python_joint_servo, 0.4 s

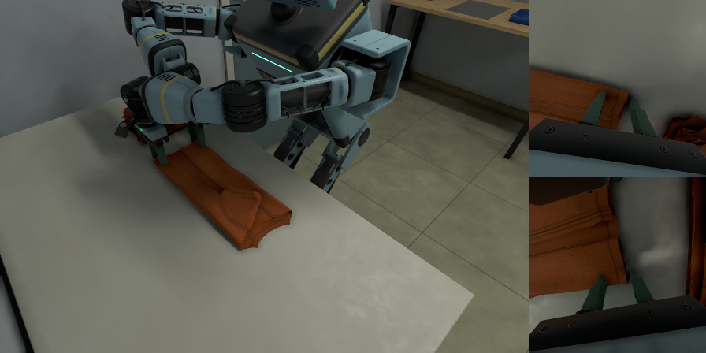R joints 133 34 -110 126 -90 69 -91, 393 -107 822, -1 7 -100, 1 -100 -7, 40. L joints 122 -12 -98 59 93 -87 -109, 526 -109 823, 0 6 -100, 0 -100 -6, 42. Torso joints 337. Base. Camera 786 674 1443, -48 -56 -67, -76 65 0
right.servo_j([2.329, 0.600, -1.922, 2.197, -1.566, 1.210, -1.581])
right.gripper.move(0.040)
left.servo_j([2.128, -0.205, -1.710, 1.031, 1.620, -1.511, -1.904])
left.gripper.move(0.042)
torso.move(0.337)
base.move(0.000, 0.000, 0.000)

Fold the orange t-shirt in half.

right.servo_j([2.307, 0.598, -1.928, 2.193, -1.591, 1.204, -1.576])
left.servo_j([2.112, -0.208, -1.718, 1.024, 1.610, -1.499, -1.906])
